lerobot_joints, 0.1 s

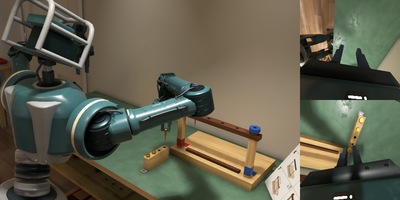R joints 106 36 -104 100 -78 83 31, 464 -142 172, 0 0 -100, -50 86 0, 16. L joints 122 63 -92 101 110 -113 -50, 400 331 335, -1 1 -100, 100 -2 -1, 39. Torso joints 364. Base. Camera -477 -886 764, 70 62 -36, 67 -74 2
{"right_j1.pos": 106.4, "right_j2.pos": 36.0, "right_j3.pos": -104.2, "right_j4.pos": 99.7, "right_j5.pos": -77.7, "right_j6.pos": 83.4, "right_j7.pos": 31.0, "right_grip.pos": 15, "left_j1.pos": 121.7, "left_j2.pos": 63.4, "left_j3.pos": -92.1, "left_j4.pos": 101.2, "left_j5.pos": 109.9, "left_j6.pos": -113.1, "left_j7.pos": -49.7, "left_grip.pos": 36, "t1.pos": 364.2, "forward.pos": 0.0, "left.pos": 0.0, "turn_left.pos": 0.0}

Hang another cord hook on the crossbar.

{"right_j1.pos": 110.9, "right_j2.pos": 37.5, "right_j3.pos": -103.0, "right_j4.pos": 93.0, "right_j5.pos": -73.6, "right_j6.pos": 89.1, "right_j7.pos": 23.2, "right_grip.pos": 0, "left_j1.pos": 121.7, "left_j2.pos": 63.4, "left_j3.pos": -92.1, "left_j4.pos": 101.2, "left_j5.pos": 109.9, "left_j6.pos": -113.1, "left_j7.pos": -49.7, "left_grip.pos": 36, "t1.pos": 364.4, "forward.pos": 0.0, "left.pos": 0.1, "turn_left.pos": 0.0}
